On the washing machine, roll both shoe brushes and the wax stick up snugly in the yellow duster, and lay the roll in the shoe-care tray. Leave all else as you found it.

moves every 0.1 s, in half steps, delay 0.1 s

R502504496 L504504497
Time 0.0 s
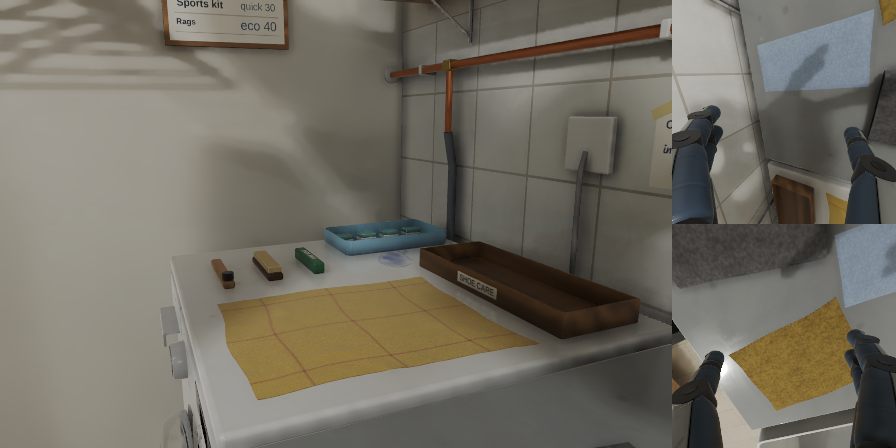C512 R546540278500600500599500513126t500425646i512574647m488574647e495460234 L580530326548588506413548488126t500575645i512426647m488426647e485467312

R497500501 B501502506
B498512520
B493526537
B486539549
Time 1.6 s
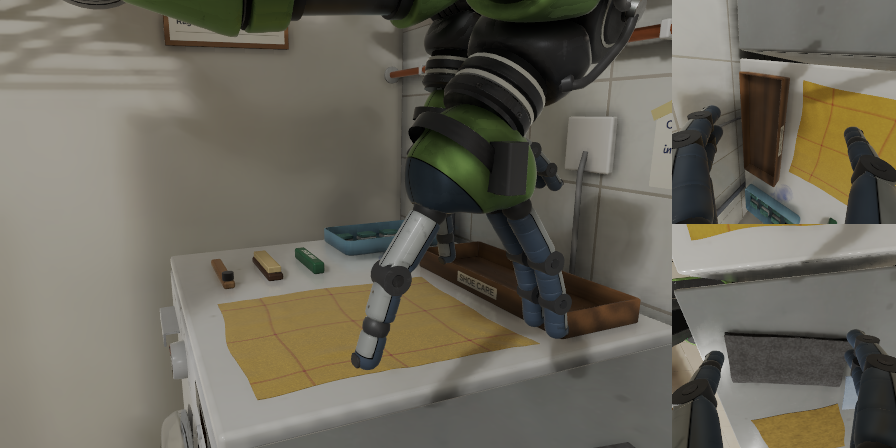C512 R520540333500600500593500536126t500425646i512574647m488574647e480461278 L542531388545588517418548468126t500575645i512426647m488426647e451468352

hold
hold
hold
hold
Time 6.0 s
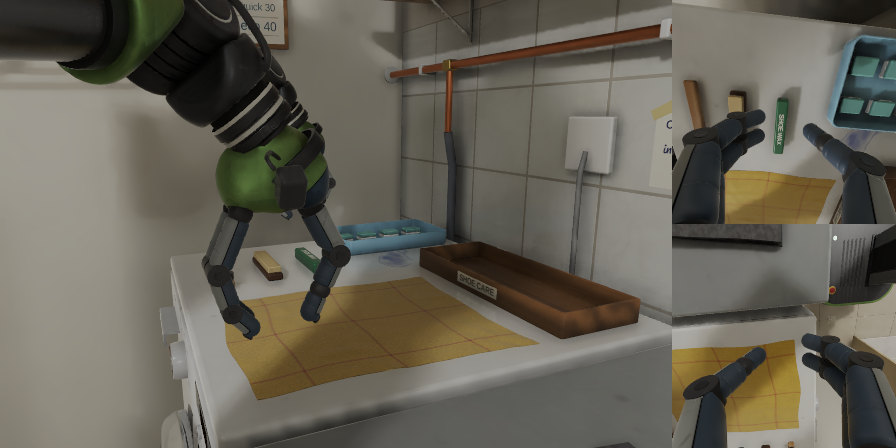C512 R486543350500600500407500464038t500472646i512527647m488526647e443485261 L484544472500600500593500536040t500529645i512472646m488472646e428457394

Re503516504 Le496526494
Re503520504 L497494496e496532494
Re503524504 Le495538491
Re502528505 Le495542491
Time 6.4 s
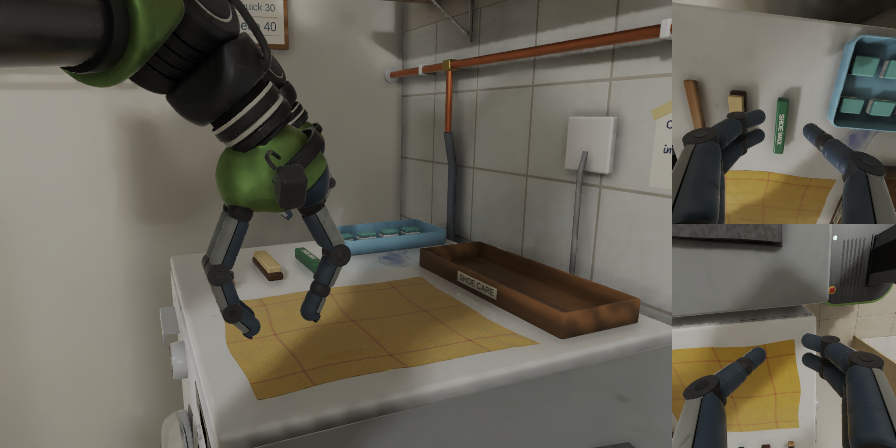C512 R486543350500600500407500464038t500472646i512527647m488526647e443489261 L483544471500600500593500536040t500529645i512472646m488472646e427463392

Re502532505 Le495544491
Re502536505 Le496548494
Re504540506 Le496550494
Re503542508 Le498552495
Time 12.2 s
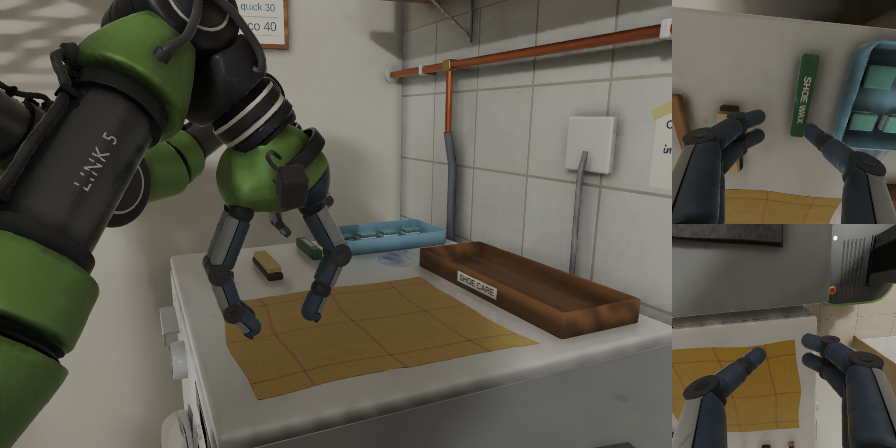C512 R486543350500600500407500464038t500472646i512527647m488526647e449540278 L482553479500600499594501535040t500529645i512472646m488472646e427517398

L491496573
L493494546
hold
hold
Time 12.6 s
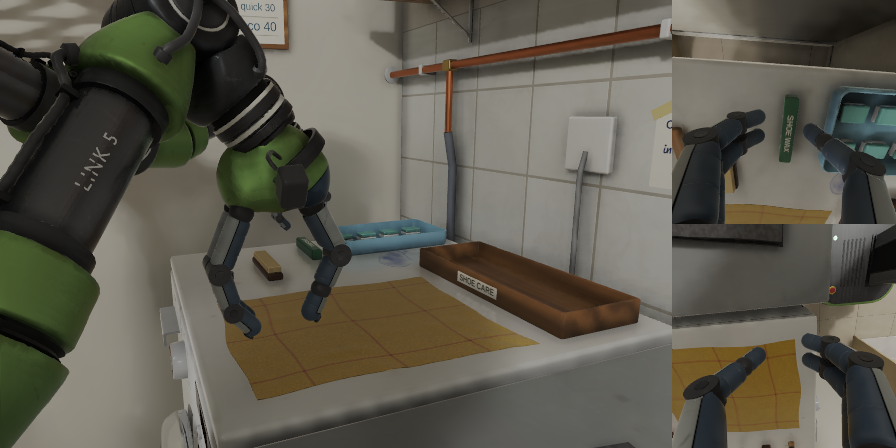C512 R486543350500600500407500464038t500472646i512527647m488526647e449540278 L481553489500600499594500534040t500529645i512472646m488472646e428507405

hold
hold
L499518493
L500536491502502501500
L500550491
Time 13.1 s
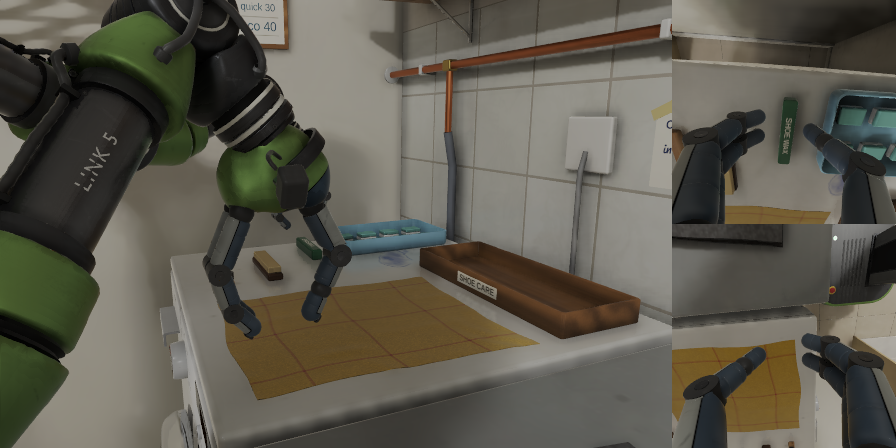C512 R486543350500600500407500464038t500472646i512527647m488526647e449540278 L481554489500600500594500534040t500529645i512472646m488472646e428508405

L501550494
L500544496500500500500
L500534496
L500520496
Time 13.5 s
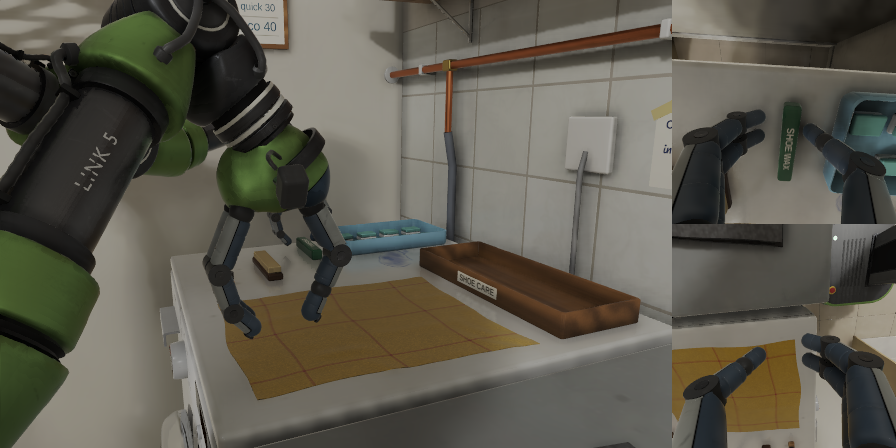C512 R487543350500600500407500464038t500472646i512527647m488526647e449540278 L482562488500600500594500533040t500529645i512472646m488472646e428508404

hold
hold
hold
L497496496t500496500i500504500m500504500
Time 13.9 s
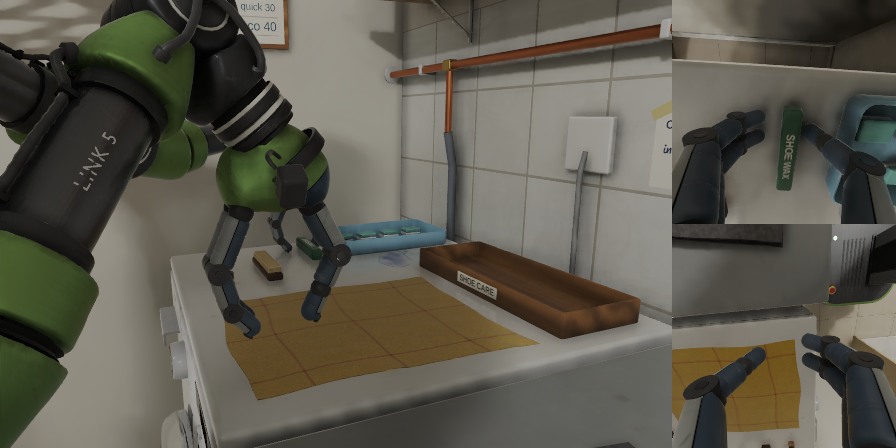C512 R486543350500600500407500464038t500472646i512527647m488526647e449540278 L482564488500600500594500533040t500529645i512472646m488472646e428508404

L497492496t500495500i500505500
Lm500505500
Lt500495500i500505500m500504500
L498492495t500495500i500504500m500504500
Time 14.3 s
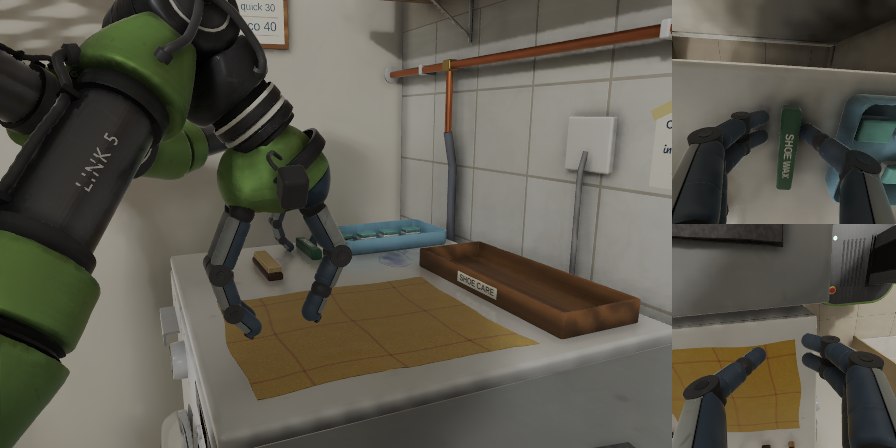C512 R487543350500600500407500464038t500472646i512527647m488526647e449540278 L482563488500600500594500533030t500524645i512477646m488477646e428509404

Lt500495500i500504500m500504500
Lt500495500i500504500m500504500
Lt500495500i500504500m500504500
Lt500495500i500504500m500504500
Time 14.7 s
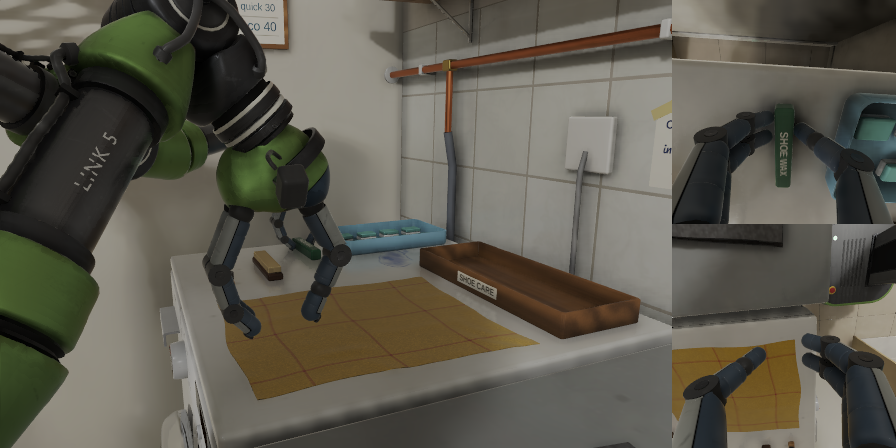C512 R486543350500600500407500464038t500472646i512527647m488526647e449540278 L482563488500600500594500533019t500518646i512482647m488482646e428509404

Lt500501500i500499500m500504500
Lt500501500m500501500
L499492497t500493498i500505499m500503499
L499470493t500486495i500510497m500507497
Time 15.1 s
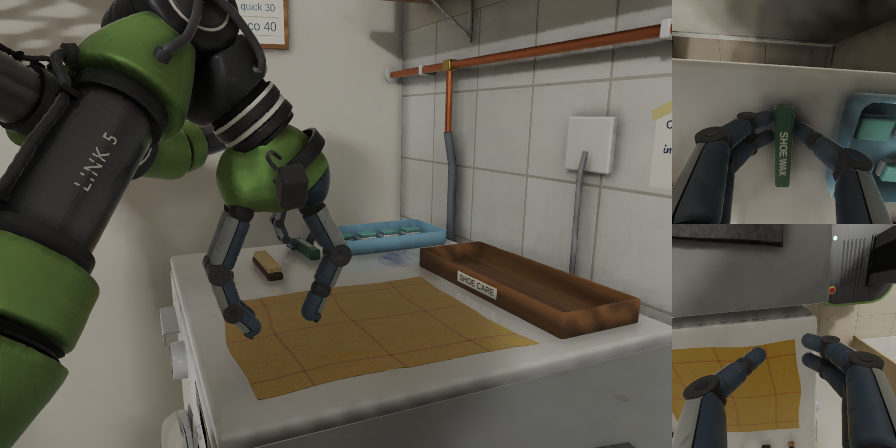C512 R486543350500600500407500464038t500472646i512527647m488526647e449540278 L482563488500600500594500533018t500517646i512482647m488483647e428509404

L501444485t500482493i500513496m500511496
L510432452t500484493i500513495m500512495
L518436413m500513495
L527456377i500514495
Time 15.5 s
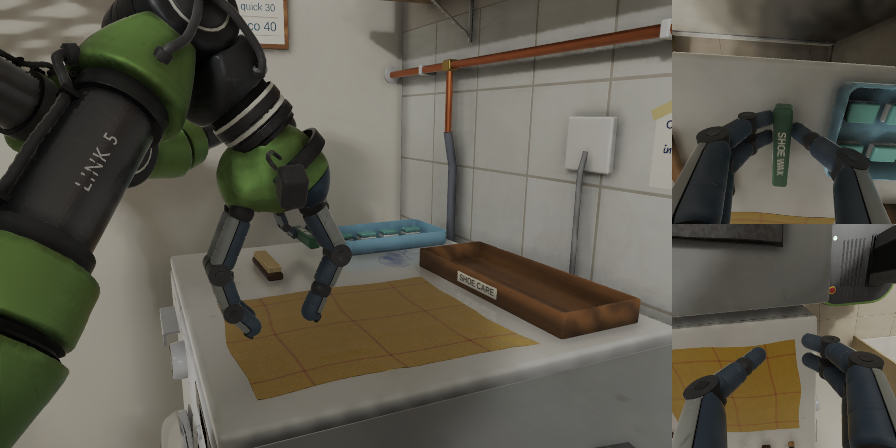C512 R486543350500600500407500464038t500472646i512527647m488526647e449540278 L483554483500600500594500533014t500515645i512482646m488483646e428514400

L530474357500498500500
L533488347
L532494344
L532496344
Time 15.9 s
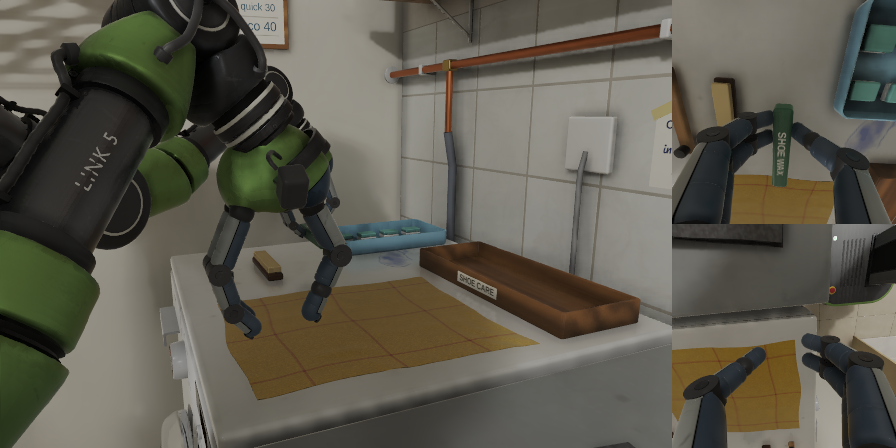C512 R487543350500600500407500464038t500472646i512527647m488526647e449540278 L488551460501600501594499534014t500515645i512483646m488483646e429529386

L534496345
L535496343497498501500
L535498343
L535498343
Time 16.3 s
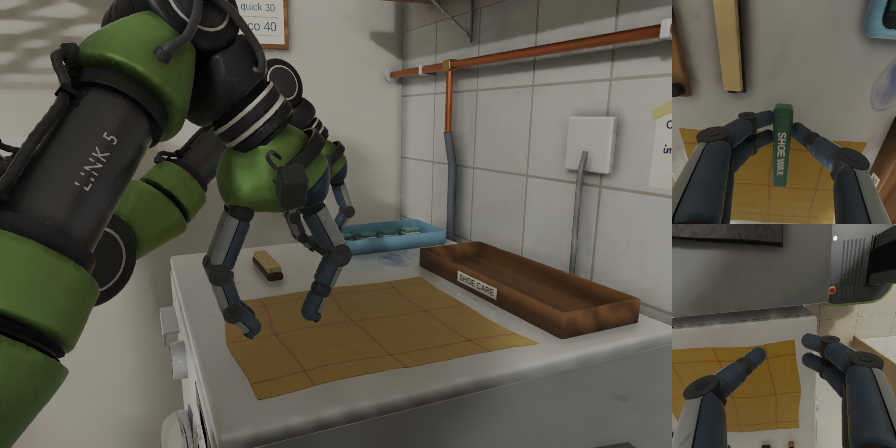C512 R486543350500600500407500464038t500472646i512527647m488526647e449540279 L494551435501600501594499534014t500515645i512483646m488483646e429539372

L534498345
L533498347
L532504353
L525530385
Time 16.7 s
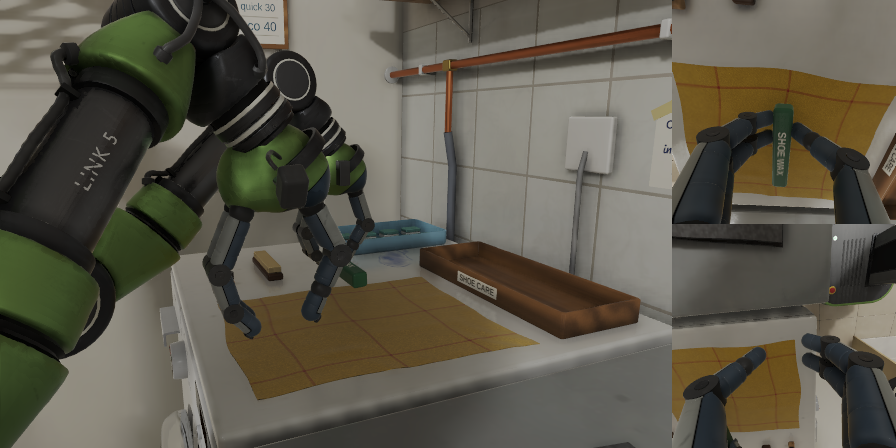C512 R486543350500600500407500464038t500472646i512527647m488526647e449540279 L500551411500600501594499534014t500515645i512483646m488483646e429545359

L516558423
L508568461500498500500
L502560483
L501536494
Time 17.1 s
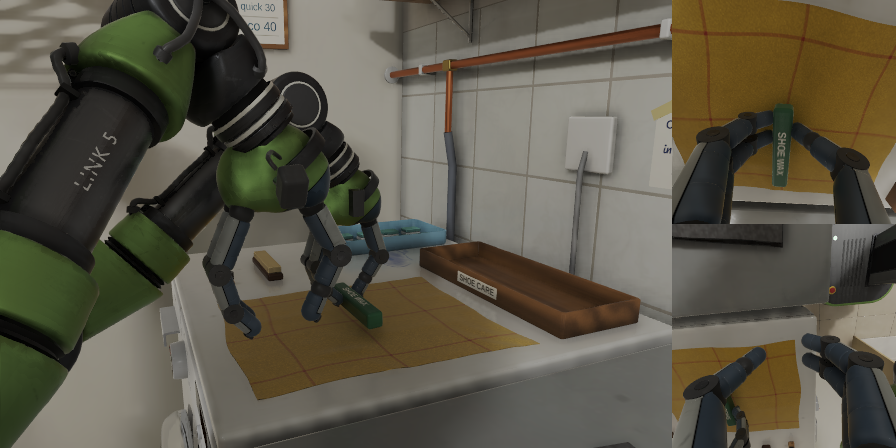C512 R486543350500600500407500464038t500472646i512527647m488526647e449540279 L502560402500600500594500535014t500515645i512483646m488483646e425549352

hold
L499504497
hold
Lt500486494
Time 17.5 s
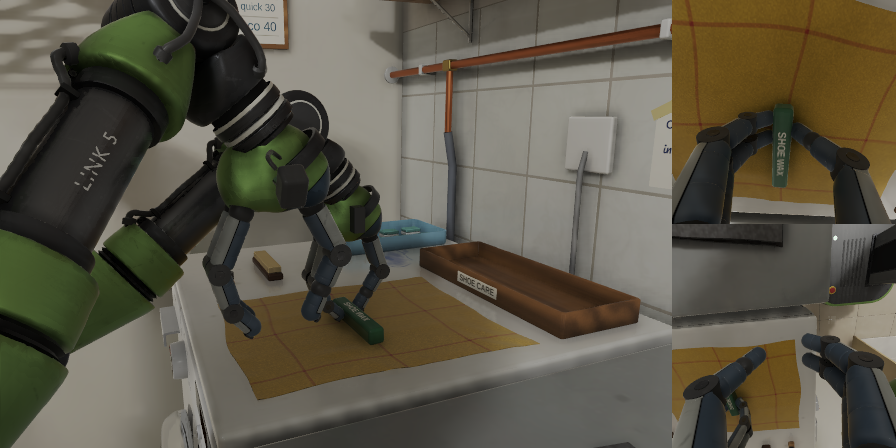C512 R486543350500600500407500464038t500472646i512527647m488526647e449540279 L502563401500600500594500535014t500515645i512483646m488483646e424550351

hold
Lt500493498i500507498m500507498
Lt500499500i500501500m500500501
Lt500501500i500498500m500498500
Lt500502500i500497500m500497500
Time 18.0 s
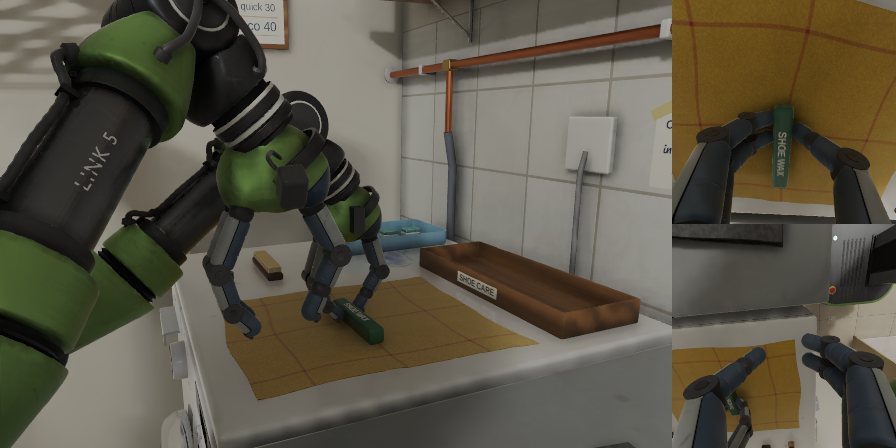C512 R486543350500600500407500464038t500472646i512527647m488526647e449540279 L502563401500600500594500535017t500516646i512482647m488482647e424550351

Lt500503499i500496499m500496499
Lt500509500i500493500m500493500
Lt500510500m500493500
hold
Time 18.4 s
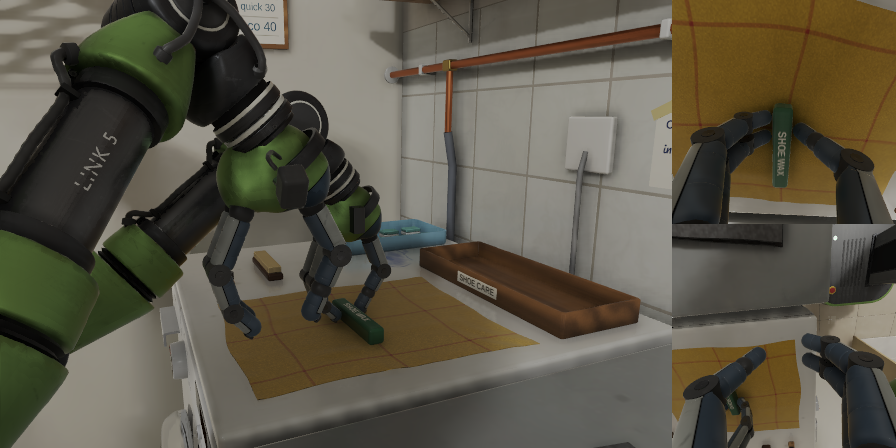C512 R486543350500600500407500464038t500472646i512527647m488526647e449540279 L502563401500600500594500535028t500522645i512476646m488477647e424550351

Lt500504500
hold
L499496497
hold
L499480497
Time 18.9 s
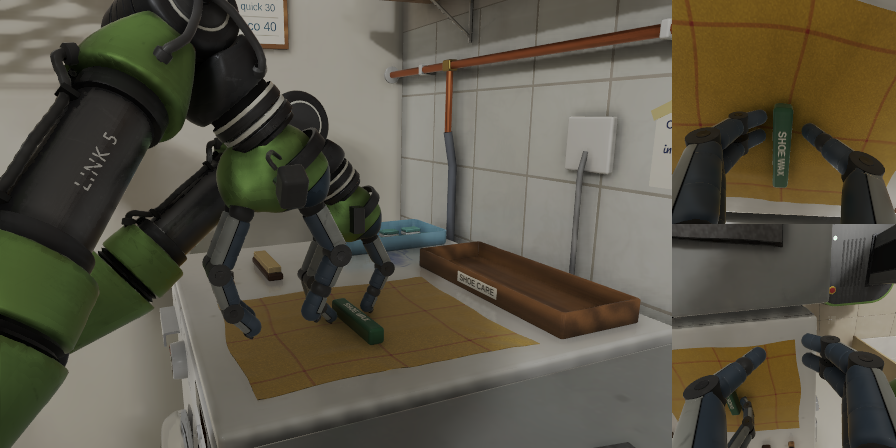C512 R486543350500600500407500464038t500472646i512527647m488526647e449540279 L502562401500600500594500535037t500528645i512474647m488473647e424550351

L498454499
L485432513
L461424539
L432440567
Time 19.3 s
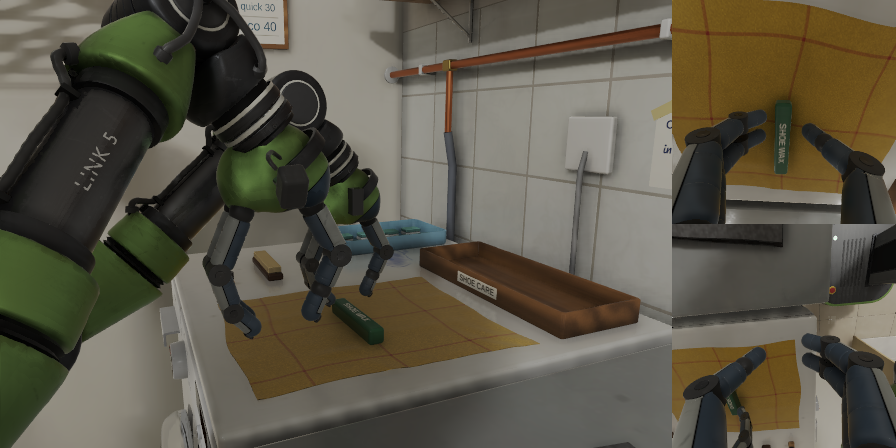C512 R487543350500600500407500464038t500472646i512527647m488526647e449540279 L500554403500600500594499535037t500528645i512474647m488473647e427548354

L409464591
L395486604
L390498611
L388502614
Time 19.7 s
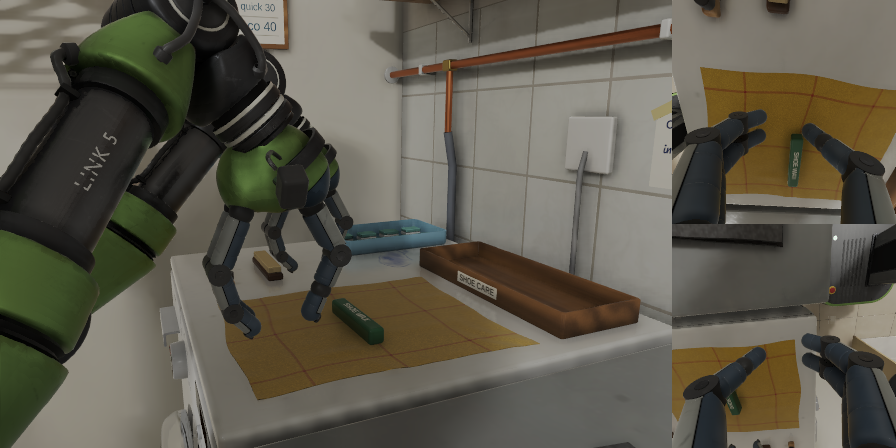C512 R486543350500600500407500464038t500472646i512527647m488526647e449540279 L485550419501600500594499535037t500528645i512474647m488473647e422547362

L386504613
L386506613
L386506613
L387506612
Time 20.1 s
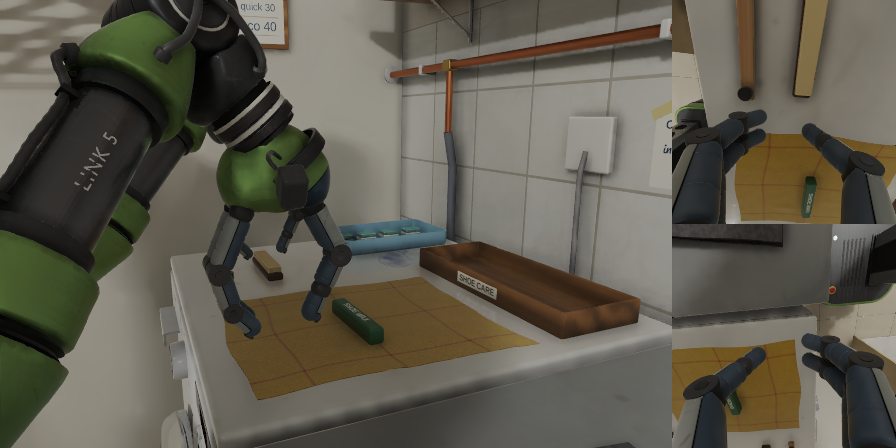C512 R486543350500600500407500464038t500472646i512527647m488526647e449540279 L467551438501600500594500535037t500528645i512474647m488473647e415545370

L390504611
L401504598
L417502582
L441500556
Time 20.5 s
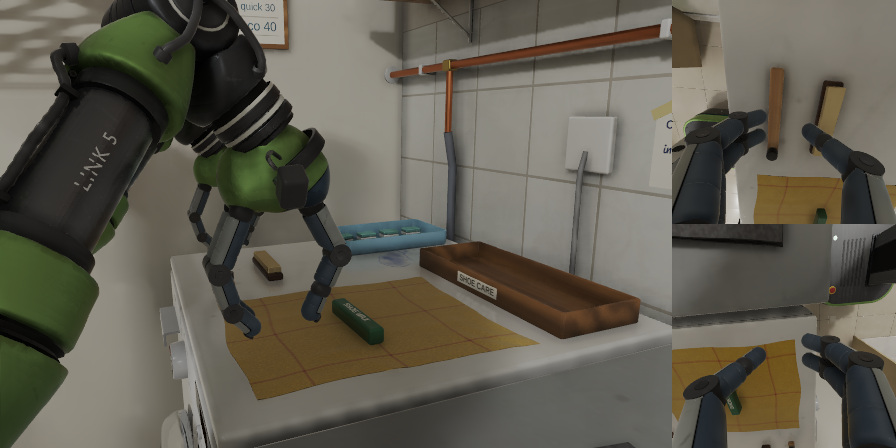C512 R486543350500600500407500464038t500472646i512527647m488526647e449540279 L451553455500600500594500535037t500528645i512474647m488473647e410542379

L467498531
hold
hold
hold
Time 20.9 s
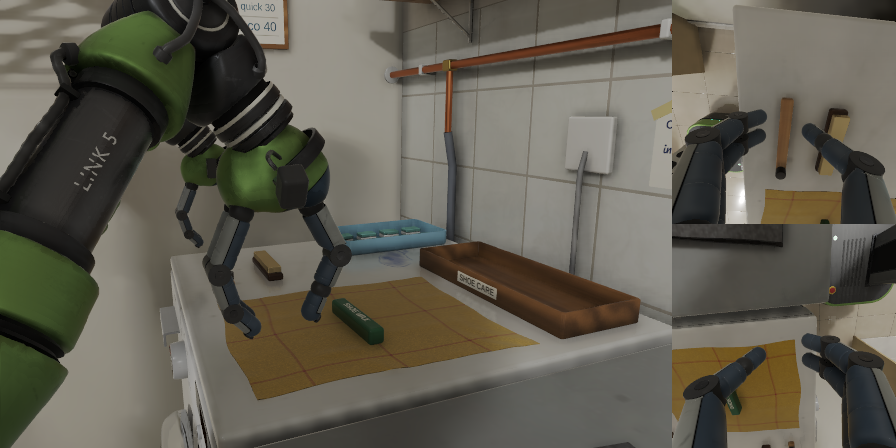C512 R487543350500600500407500464038t500472646i512527647m488526647e449540278 L447553459500600500594500535037t500528645i512474647m488473647e408541381

hold
L502524496500498500500
L504550495
L504562495
L504556497
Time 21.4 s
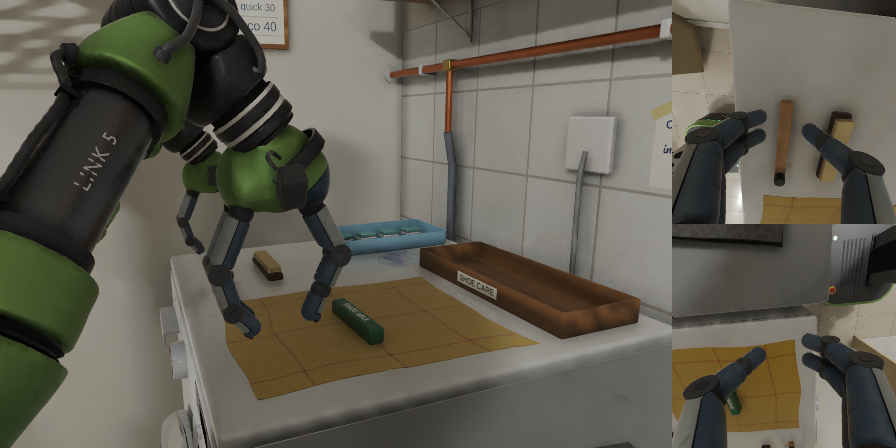C512 R486543350500600500407500464038t500472646i512527647m488526647e449540279 L447559459500600500593500536037t500528645i512474647m488473647e408542379

L501534498
hold
hold
hold
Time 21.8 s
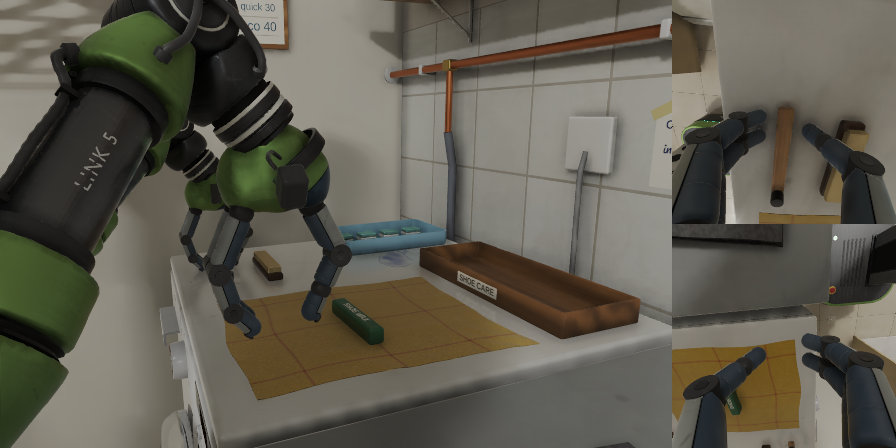C512 R486543350500600500407500464038t500472646i512527647m488526647e449540279 L448563459500600500593500536037t500528645i512474647m488473647e407543377

hold
Lt500496500i500504500m500504500
Lt500495500i500505500m500505500
Lt500495500i500505500m500505500
Lt500495500i500505500m500505500
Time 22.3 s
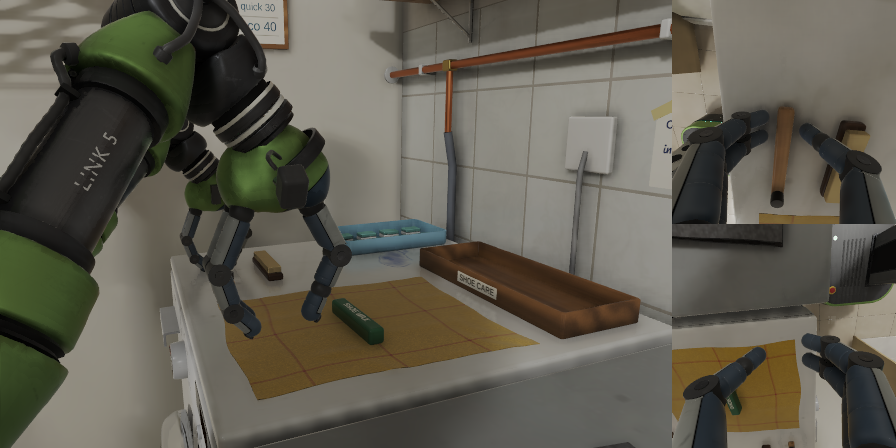C512 R486543350500600500407500464038t500472646i512527647m488526647e449540279 L448563459500600500593500536029t500524645i512478647m488478647e407543377

Lt500495500i500505500m500505500
Lt500495500i500505500m500505500
Lt500495500i500505500m500505500
Lt500495500i500505500m500505500
